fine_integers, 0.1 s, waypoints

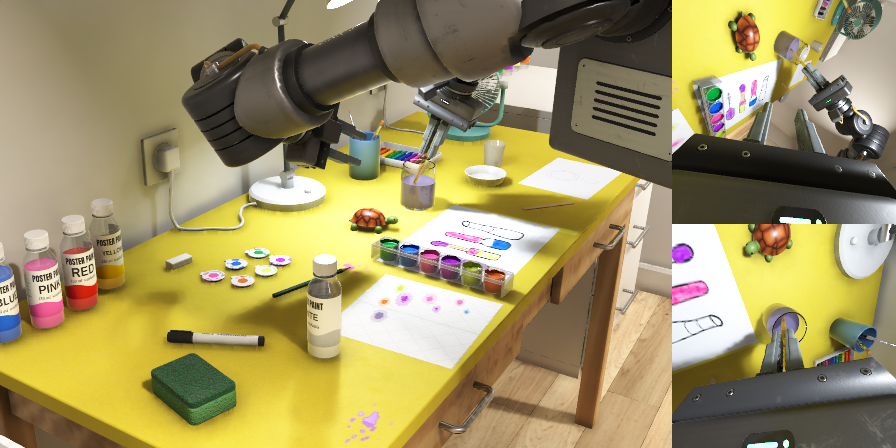R 691 -164 119, 31 14 -94, 86 39 34, 5. L 626 54 178, 5 -88 -47, 27 -44 86, 33. Camera -398 806 591, 75 -53 -40, -57 -82 1
69088,-16423,11907,15902,24561,4252,548,62578,5360,17769,20342,3067,-1160,3286

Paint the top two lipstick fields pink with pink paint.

69951,-17455,11673,15894,24547,4252,46,62552,5339,17799,20375,3002,-1115,3286
